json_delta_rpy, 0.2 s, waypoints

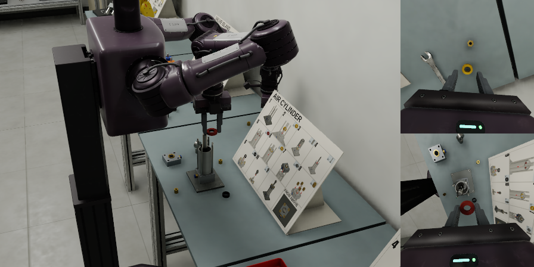R 288 -37 224, 1 0 -100, 99 -13 1, 35. L 637 259 42, 0 0 -100, 50 86 0, 44. Base. Camera -151 -1211 966, 28 81 -52, 95 -32 0

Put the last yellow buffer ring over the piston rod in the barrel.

{"right": {"position": {"x": -9.3, "y": 30.3, "z": 9.0}, "rotation": {"roll": 0.1, "pitch": 0.3, "yaw": 5.2}, "grip": 0.00}, "left": {"position": {"x": 0.1, "y": 0.3, "z": -0.5}}, "base": {"forward": -0.2, "left": 0.1, "turn_left": 0.0}}
